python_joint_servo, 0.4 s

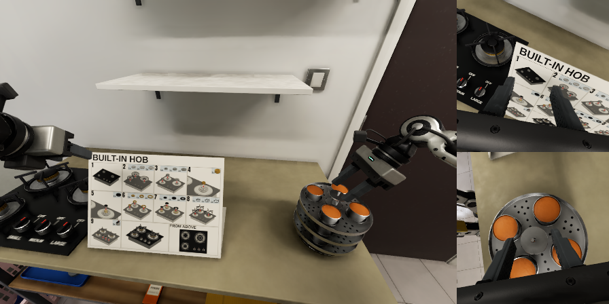R joints 39 74 -30 91 -75 87 -65, 429 -377 203, 12 49 -87, 97 -24 0, 53. L joints 94 72 -79 120 -115 73 50, 507 303 326, 71 1 -71, 0 -100 -1, 53. Torso joints 464. Base. Camera 129 -12 540, 84 -12 -53, -14 -99 0
right.servo_j([0.679, 1.295, -0.528, 1.595, -1.303, 1.524, -1.134])
right.gripper.move(0.053)
left.servo_j([1.642, 1.257, -1.378, 2.088, -2.014, 1.266, 0.878])
left.gripper.move(0.053)
torso.move(0.464)
base.move(0.000, 0.000, 0.000)

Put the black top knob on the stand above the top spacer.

right.servo_j([0.584, 1.459, -0.475, 1.631, -1.182, 1.367, -1.009])
